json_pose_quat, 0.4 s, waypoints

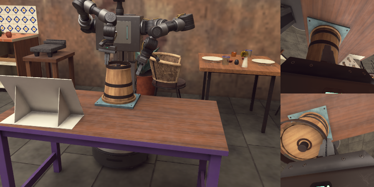R 477 13 1003, 0 -11 -99, -2 -99 11, 2. L 483 227 949, -1 -37 -93, 100 -2 0, 0. Base. Camera 2126 506 1380, -93 -15 -33, -16 99 2
{"right": {"position": [0.477, 0.013, 1.003], "rotation": [0.055, 0.998, -0.011, -0.001], "gripper": 0.002}, "left": {"position": [0.483, 0.227, 0.949], "rotation": [0.132, 0.701, 0.687, -0.137], "gripper": 0.000}, "base": [0.000, 0.000, 0.000]}

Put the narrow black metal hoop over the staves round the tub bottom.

{"right": {"position": [0.476, 0.012, 0.994], "rotation": [0.052, 0.999, -0.011, 0.000], "gripper": 0.000}, "left": {"position": [0.481, 0.194, 0.950], "rotation": [0.132, 0.704, 0.684, -0.137]}}
